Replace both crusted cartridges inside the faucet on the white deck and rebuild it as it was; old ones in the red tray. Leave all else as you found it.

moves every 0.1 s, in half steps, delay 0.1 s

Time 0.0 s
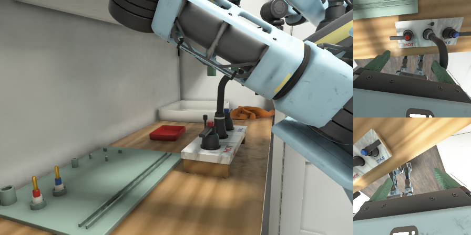C512 R586514478499600500564500577110e663457487 L532511411501600500563500577110e489475350

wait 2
R502498504
R505498506499502502500
R509498511499502504500
R513496513499502504500e522506496
R518496517499502504500e526506494
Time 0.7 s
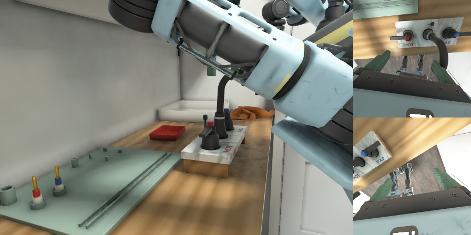C512 R588513480497600500565503576110e666459487 L532511412501600500564500577110e489475350

R520496521499502504500e531512497
R523496523498502506500e537518499
R526496525497504508500e542524499
R529498525496504509500e546528500
R531502526496502509500e548534501
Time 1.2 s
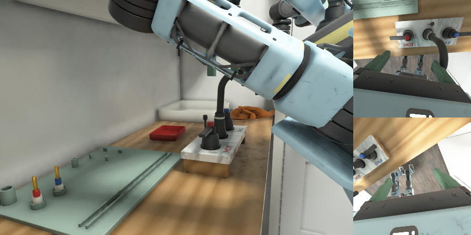C512 R594512486490599498567509574110e676464486 L532511411501600500563500577110e489475350

R532504527496500509500e548538501
R534506525495498511500e548544501
R531508521494498513500e545548504
R528514519493496514500e543556508
R524518519493494514500e538558509
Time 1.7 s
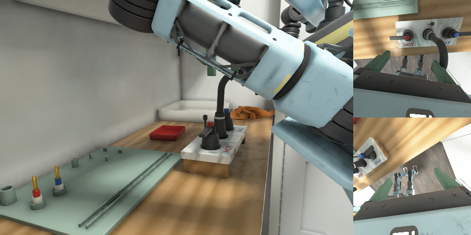C512 R603515493477597491563522575110e689477488 L532511411501600500563500577110e489475350

R520522514493490514500e534564511
R515524510491488513500e526566515
R508526506491484513500e516566518
R500528500493482514500
R492530494493478514500e502572526
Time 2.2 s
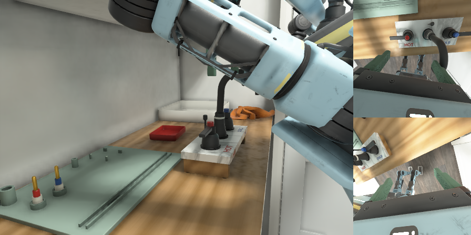C512 R606521495467593481550534580110e695496492 L532511411501600500564500577110e489475350

R484530491494474515500e489574531
R477528487495472514500e480568533
R472528481497468512500e474562535
R467524477499466512500
R462520474502464511500e455550537
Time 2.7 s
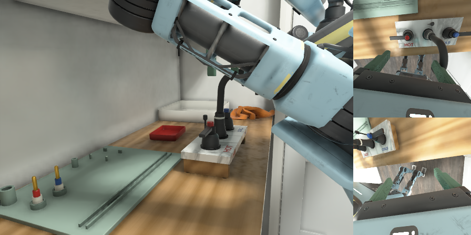C512 R599528491463587467522542588110e689513501 L532511411501600500563500577110e489475350

R459518467503462509500e445540538 Le501496498
R457516463506462509500e442528535
R455512460509458508500e434522537
R455508460510458507500e430512535
R461506461512460503500e426498530
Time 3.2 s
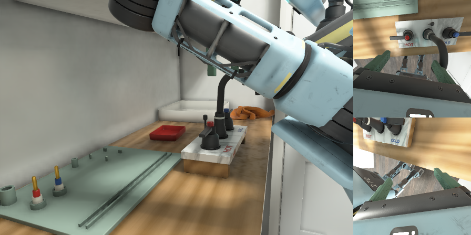C512 R588532481470587460485537592110e672520510 L532511411501600500563500577110e489475350

R465506462515460503500e430488525
R468506461518460502500e435480521
R470504462519462501500e434474518
R475502466519464501500e436468512
R479504471518468498500e441466508
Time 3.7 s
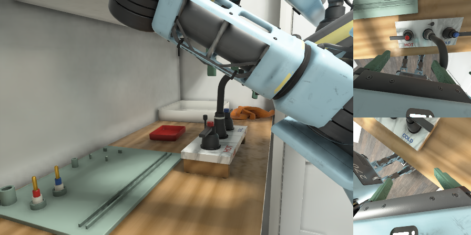C512 R579533470484593468449520584110e654515516 L532511411501600500563500577110e489475350

R481504475519470496500e445462506
R484504477521472497500e448460501 Le499498497
R487504479521472497500e451462498
R491502484519476496500e457462495
R492502490518478495500e464458492
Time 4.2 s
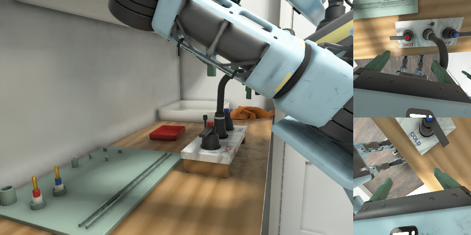C512 R575534465494598483430508571110e640504516 L532511411501600500563500577110e490475349

R493502493518482495500e470458491
R495502494518484495500e471466492
R496502495515486496500e476474493
R498500496512488496500e483474493
R498500499509492497500
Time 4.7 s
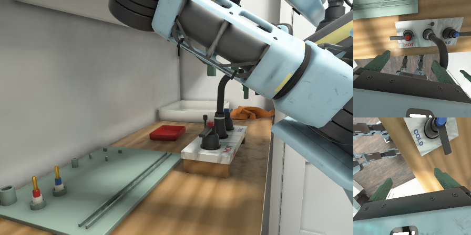C512 R574535463499600497421501562110e633495514 L532511411501600500563500577110e490475349

R500500500508494498500e492482494
R500500500506496499500
hold
R500500500500498500500
hold
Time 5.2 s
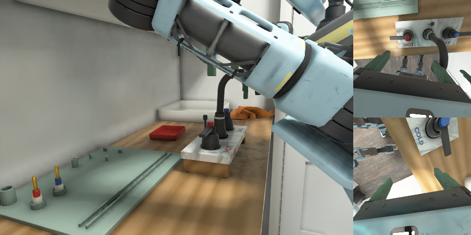C512 R574535463500600500420500560110e632493513 L532511411501600500563500577110e490475349

R500500500500500500500
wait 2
B500499502
L502500501500502500500 B501497505
L501500503500504500500 B501496508
L499500504500506500500 B501494511
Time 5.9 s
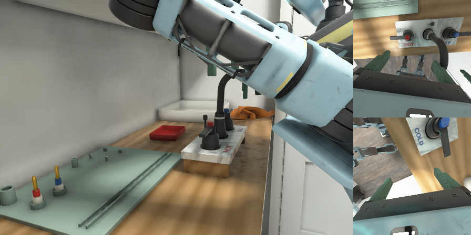C512 R574535464500600500419500559110e630493514 L532511411501600500564500577110e490475349

L501500503500506500500 B502493514
R500500500 L502500504500506500500 B502491517
L501500506500508500500 B502490519
L502500504500508500500 B503489521
L504500505500508500500 B503489521
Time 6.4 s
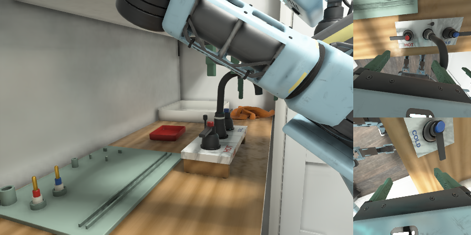C512 R570535465500600500415500553110e623493519 L532511411501600500564500577110e494475347

L501500506500508500500 B503489522
L499500504500510500500 B503488523
L502500504500510500500 B503488523
L502500504500508500500 B503489521
L502500504500508500500 B503490521
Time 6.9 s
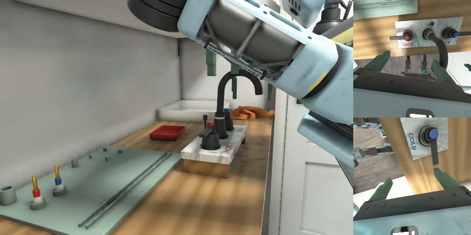C512 R565535467500600500411500546110e614493525 L532511412501600500564500577110e499476344

L501500503500508500500 B502490519
L501500503500506500500 B502491517
L502500504500504500500 B502492514
L501500503500504500500 B501494512
L499500502500504500500 B501496508
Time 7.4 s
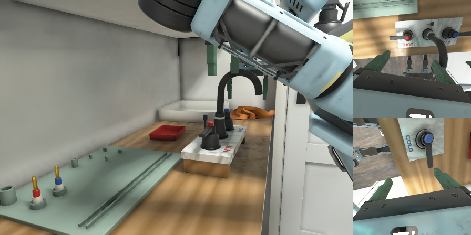C512 R561535469500600500408500540110e607493529 L532511412501600500563499577110e503477343

B501498505
hold
hold
hold
R476500486500500500474 L487532498500480500474
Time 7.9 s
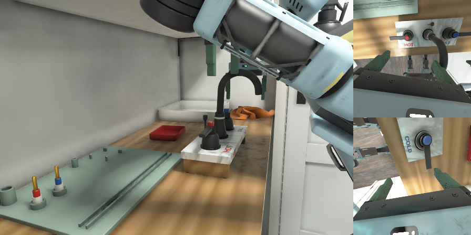C512 R561535468500600500408500540110e605493530 L532511412501600500563499577110e503477343

R450500471500500500460 L473564496500460500460
R433502459500500500460 L463586494500446500460
R430502457500500500460 L460592495502442501460e487530477
R442500465500500500461 L469576496501450503460e491522482
R459500475 L478556497499464502466e493516488
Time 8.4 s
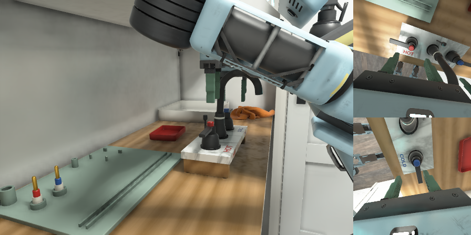C512 R544535458500600500408500540035e589491521 L523532410500600500520500598044e499484338

R477500487 L488530499500480500500
hold
L500500500
hold
R500502500 L502504501
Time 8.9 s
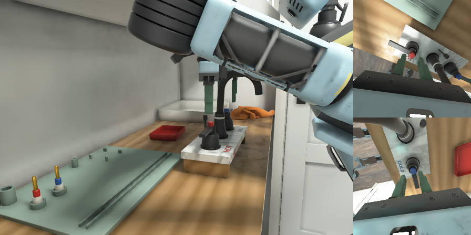C512 R542535457500600500408500540032e587491519 L522535410500600500515500599032e499485337

R496518499 L504520501
R494534498e496510502 L507536500
R496540499 L504542501
R500532500 L503536499
R500518500 L500522500
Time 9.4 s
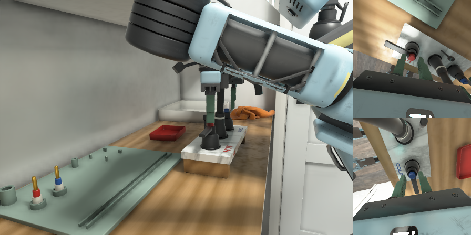C512 R541542457500600500408500540032e586494520 L523543410500600500515500599032e497489337

R500506500 L500506500
hold
R500500500500500500467 L500500500500500500468
hold
hold
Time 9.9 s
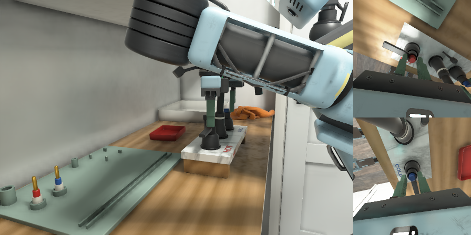C512 R541543457500600500408500540018e585494520 L523544410500600500515500599017e497489337

hold
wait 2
R502478501 L502478497
R509460504 L504458491
R532464510 L514464469
R554490517 L525492449
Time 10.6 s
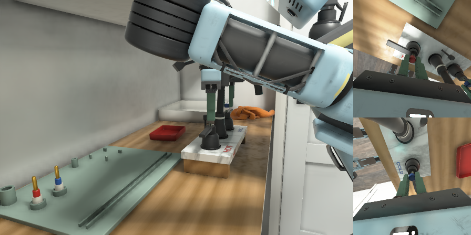C512 R544538458500600500408500540017e588492521 L524538407500600500515500599016e498487335

R561516520 L528518442e505502450
R557532520 L523532448
R538546512 L515546464
R517552504e509522511 L506554485
R504556501e499520504 L501556496
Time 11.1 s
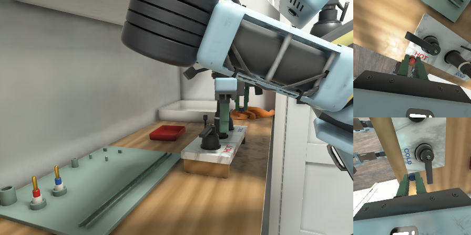C512 R556547462500600500408500540017e596497527 L529547396500600500515500599016e498491326

R500554500 L500554500
R500550500 L500550500
R500542500 L500542500
R500524500 L500524500
R500506500500500500515 L500508500500500500515
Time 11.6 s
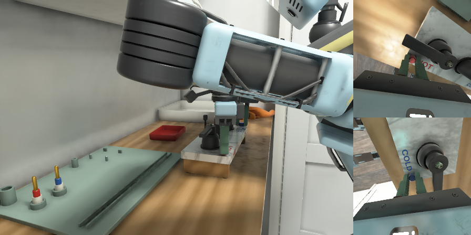C512 R556558462500600500408500540017e595503528 L529559396500600500515500599016e496498327

hold
R500500500
hold
hold
hold
R500484500 L500472500e507478497
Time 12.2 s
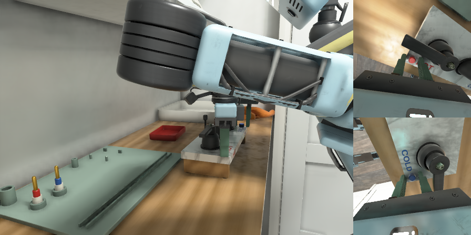C512 R556558462500600500408500540032e595503528 L529559396500600500515500599031e496498327

R500468500 L500442500
R500452500 L500422500
R500442500 L499418502500494500500
R500442500 L493434507500470500500e515458496
R497446501500500500503 L486454510500446500500
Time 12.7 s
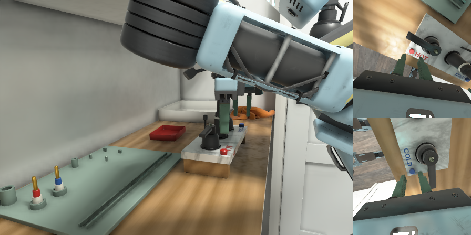C512 R556546462500600500408500540032e597497527 L529541397500600500506500600031e500487325

R488454497 L482476512500430500500
R478464493500500500505e485474483 L480492515500420500500
R465480488 L479500517502416501500
R456492487 L479502517502414501500e508480506
R454500486 L480504515502418501500e505486506
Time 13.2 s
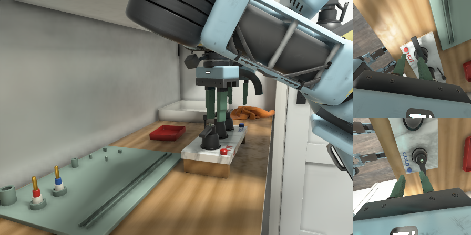C512 R548538459500600500408500540038e592492523 L523538401500600500432500573031e502482327

R459502486500500500504 L481502514502424501500e497504508
R466502489 L485502511500440500500e493510507
R476502493 L489502509500456500500
R488500497 L495502504500476500500
hold
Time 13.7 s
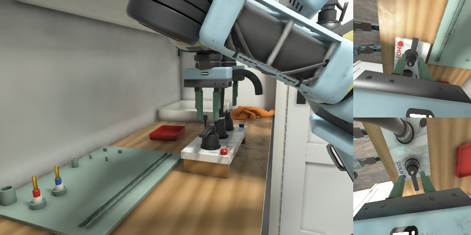C512 R541538457500600500408500540042e586492519 L520539403500600499408500540031e501483329

hold
R500520500 L500518500
R500542500 L500536500
R500548500 L500542500500500500500
R500538500 L498534499
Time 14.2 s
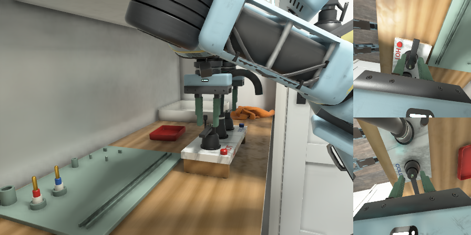C512 R541545457500600500408500540042e585496520 L520545403500600500408500540031e500485329

R500522500 L500520500
hold
R500500500 L500500500
R500500500500502500460 L500500500500498500468
R500500500500502500460
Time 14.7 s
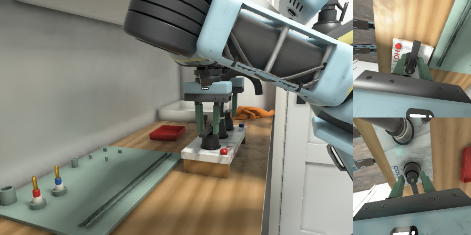C512 R541548457500600500408500540036e585497520 L520547403500600500408500539028e499487329

R500500500500500500464 L500500500500500500500
hold
hold
hold
R500478500 L500470500
R500456500e505472493 L499444497e514470490
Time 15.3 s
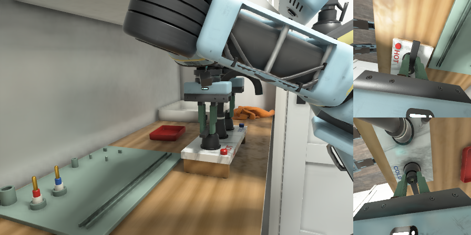C512 R541547457500600500408500540026e585497520 L520547403500600500408500539015e499486329

R495446504 L494440484504500498500
R485454507499500502500 L488454465507500497500
R467486513496500502500 L477484441513500495500
R451520522493500503500 L471512422515502493500
R440544527491500503500 L471530425515502493500
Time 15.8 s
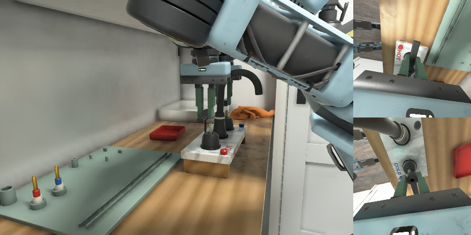C512 R536539460499600498408500540026e585495520 L517536394503600507408500539015e504489311

R434550530489500505500 L479540442511500495500
R434554533489500505500e491536503 L488550468e514532454
R438554530491498506500e490532500 L495556489501500498500
R447554524492498504500e488532499 L500558500
R460556519495500504500 L500560500
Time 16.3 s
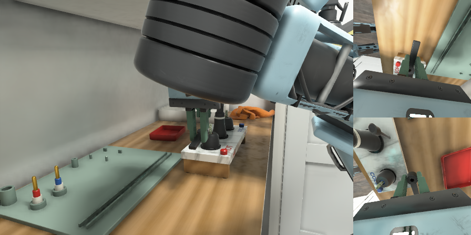C512 R520553467496599488408501539026e582505520 L513549384506599514408500540015e506499299

R479552510 L500560500
R493550503499500502500 L500560500
R500548500 L500558500
R500548500 L500558500
R500544500 L500556500e495518504
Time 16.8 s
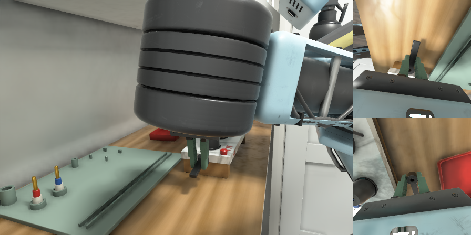C512 R515568469494599486408500539026e582513521 L513567384506599514408500540015e505506299

R500536500 L500550500e495516504
R500520500 L500530500e498506503
R500508500500500500516 L500510500500500500517e499502502
hold
L498502499
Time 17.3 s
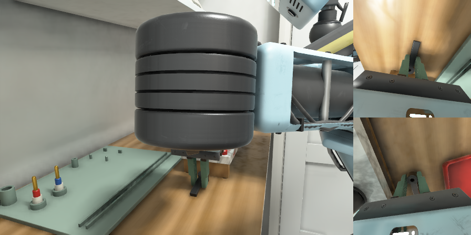C512 R515573469494599487408500539040e581515521 L513573384506599514408500540027e504508300

hold
hold
hold
hold
R500474500 L502472501500502500500
R500444500 L502444504499508502500
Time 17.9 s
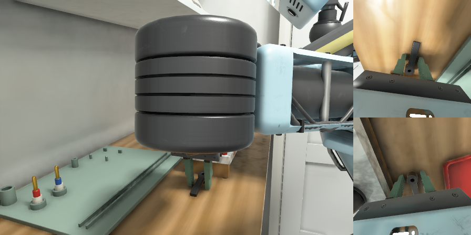C512 R515573469494599486408500539042e582514521 L513573383507599514408501540032e504507299

R503418499e504458501 L508422517499530504500
R509410497501500498500e504450498 L513414531495554507500e486452541
R527410489505500496500e505448496 L516410540494572508500e483444561
R544414479509500497509e508446496 L518412548494582508513e483442571
R561434471511500495500e511454498 L523430552493586507500e484454581
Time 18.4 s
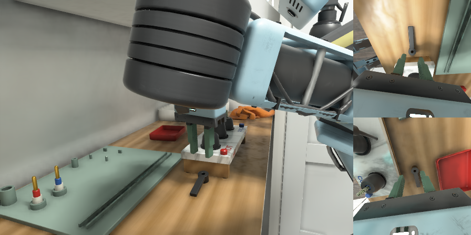C512 R521549467496599490408500539047e583502520 L516549392506600507440498580037e501495311

R567438469511500495511 L523438559494586508519e486460585
R573454468511500495500 L524454565494582508500e488468591
R571474466511500495506 L524472565494574508508e491478588
R558488472508500496500 L520488555497558505500e494488573
R541496479505500496500 L515498539498540503500
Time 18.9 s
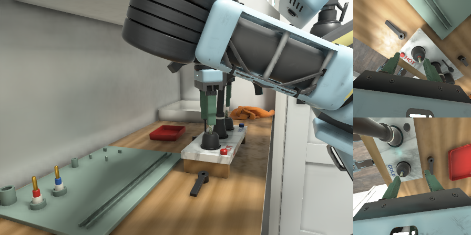C512 R538538459499600499408499540064e586492519 L522539406501600500501500600064e498488334

R520498489 L507500522501520503500
hold
hold
L500500500500500500500
R500504500 L500504500
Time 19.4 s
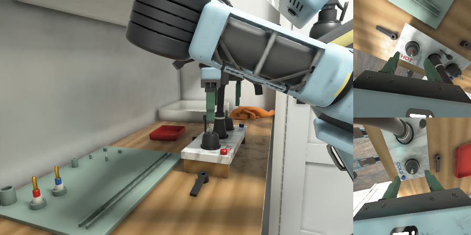C512 R541538457500600500408500540064e586492519 L523539410500600500515500599064e498487337

R500520500 L500518500
R500536500 L500536500
R500544500 L500544500
R500546500 L498546499
R500546500 L500546500
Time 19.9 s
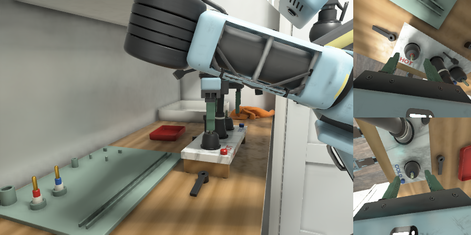C512 R541548457500600500408500540064e585496520 L523549410500600500515500599064e496492338

R500546500 L500546500e495518504
R500542500 L500542500e496514502
R502534501 L500536500
R500520500 L500522500
hold
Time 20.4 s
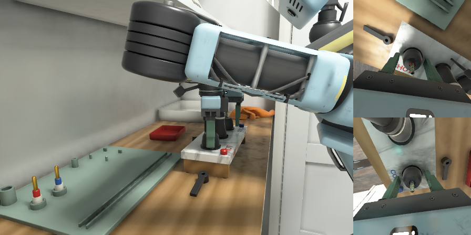C512 R541557457500600500408500540064e584502521 L523558410500600500515500599064e495496338

hold
R500498500500500500479 L500498500500500500479
hold
R500500500 L500500500
Re501490498
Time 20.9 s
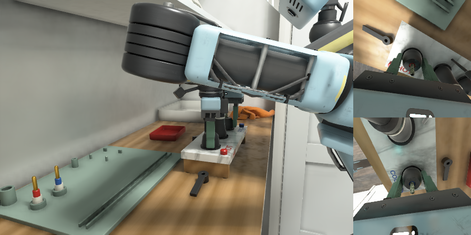C512 R541557457500600500408500540048e584502521 L523557410500600500515500599048e495496338

hold
R500500500500500500493
R500500500500500500504 L500500500500500500494
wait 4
R500472500 L500472500
R500442500 L500440500
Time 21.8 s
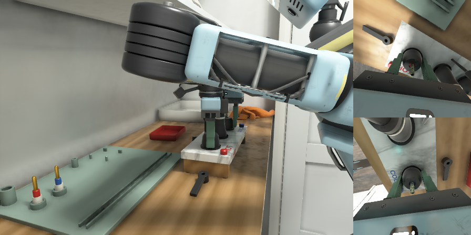C512 R541556457501600500408500540048e584500521 L523557410500600500515500599048e495495338

R500418500 L500418500
R503416502 L499416497
R508426517 L486426485e513468477
R517450536 L473450469e510482461
R528484555 L455484452e505506440
